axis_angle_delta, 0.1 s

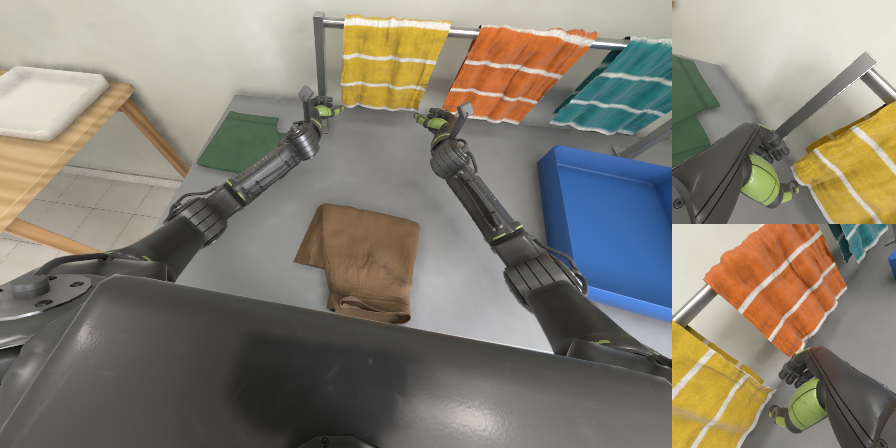R 709 -142 130, 76 61 -21, 60 -79 -15, 40, tips 14 19 124, 21 74 125, 4 74 126, -13 74 122, -28 76 110. L 709 125 128, 76 -62 -22, -60 -79 13, 39, tips 14 -20 125, 21 -74 125, 4 -74 125, -12 -75 122, -28 -77 109. Base. Head 10 62. Camera 87 11 565, 46 8 -88, 17 -98 0

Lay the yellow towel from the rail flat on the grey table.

right position: 0.4 0.2 0.0; rotation: 0.28 0.12 -0.95 1.0; gripper: 4.0; thumb: 0.0 0.0 0.0; index: 0.0 -0.1 0.0; little: 0.0 0.0 0.0
left position: 0.5 -0.2 -0.2; rotation: -0.18 0.18 0.97 1.6; gripper: 3.9; thumb: 0.0 0.0 0.0; ring: 0.0 0.1 0.0; little: 0.0 0.0 0.0
